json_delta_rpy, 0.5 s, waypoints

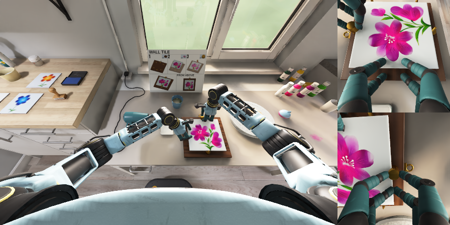R 507 -235 48, -1 0 -100, 100 -4 0, 17, tips 18 -16 130, 19 17 131, -19 5 126, -19 -5 126. L 404 -109 40, 0 -56 -83, -100 0 0, 30, tips 19 23 131, 19 -23 131, -19 -23 131, -19 23 131. Base. Head 0 55. Camera 124 0 653, 57 0 -82, 0 -100 0

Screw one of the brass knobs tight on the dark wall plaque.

{"right": {"position": {"x": -6.3, "y": 0.9, "z": 0.3}, "rotation": {"roll": 0.1, "pitch": -0.3, "yaw": -22.3}, "grip": 0.02, "thumb": {"thumb_x": 0.4, "thumb_y": 20.0, "thumb_z": -8.5}, "index": {"index_x": 0.0, "index_y": -32.5, "index_z": -17.8}, "middle": {"middle_x": 0.0, "middle_y": -18.7, "middle_z": -11.3}, "ring": {"ring_x": 0.0, "ring_y": 18.5, "ring_z": -11.2}}, "left": {"position": {"x": -0.2, "y": 0.9, "z": -6.5}, "rotation": {"roll": 0.1, "pitch": 0.3, "yaw": 0.1}, "index": {"index_x": 0.0, "index_y": -0.3, "index_z": 0.1}, "middle": {"middle_x": 0.0, "middle_y": -1.3, "middle_z": 1.2}, "ring": {"ring_x": 0.0, "ring_y": 0.1, "ring_z": 0.8}}, "base": {"forward": 0.0, "left": 0.1, "turn_left": 0.0}, "head": {"pan": 0.1, "tilt": -0.1}}
